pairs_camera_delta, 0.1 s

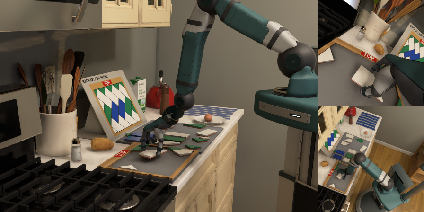R -30 168 1628, -9 99 11, -80 -14 58, 31, tips 15 15 125, 15 77 125, 6 43 64. Base. Camera 540, 3 -98 -20

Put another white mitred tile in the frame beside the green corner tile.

position x=+0 y=-12 z=+11 rotation rx=-1.0 ry=+2.7 rz=+1.4 grip=-15 thumb thumb_x=+1 thumb_y=+11 thumb_z=-1 index index_x=+1 index_y=-9 index_z=-1 middle middle_x=+0 middle_y=+1 middle_z=-1
